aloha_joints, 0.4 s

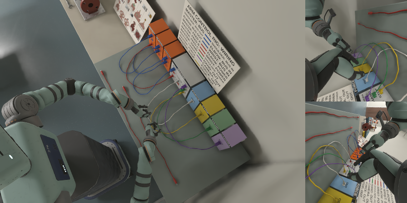R joints 35 32 -39 104 55 -54 -39, 521 -53 992, 75 4 -66, -3 100 2, 15, tips 13 20 104, 13 59 105, 5 36 62. L joints 33 31 -37 106 52 -57 -37, 519 57 992, 75 1 -66, -2 100 -1, 16, tips 12 -20 104, 13 -59 106, 6 -36 63. Torso joints 347. Base. Camera 388 -224 2058, 16 28 -95, 88 -48 1
[0.570, 0.546, -0.643, 1.847, 0.907, -0.989, -0.639, 0.19, 0.012, -0.020, 0.104, 0.013, -0.059, 0.106, 0.006, -0.036, 0.063, 0.617, 0.563, -0.688, 1.816, 0.957, -0.944, -0.682, 0.19, 0.013, 0.020, 0.104, 0.013, 0.059, 0.105, 0.005, 0.036, 0.062, 0.347, 0.000, 0.000, 0.000]

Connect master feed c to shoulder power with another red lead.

[0.569, 0.554, -0.641, 1.842, 0.917, -0.977, -0.650, 0.19, 0.012, -0.020, 0.104, 0.013, -0.059, 0.106, 0.006, -0.036, 0.062, 0.624, 0.553, -0.691, 1.806, 0.952, -0.949, -0.679, 0.19, 0.013, 0.020, 0.104, 0.013, 0.059, 0.105, 0.005, 0.036, 0.062, 0.347, -0.014, -0.030, 0.000]
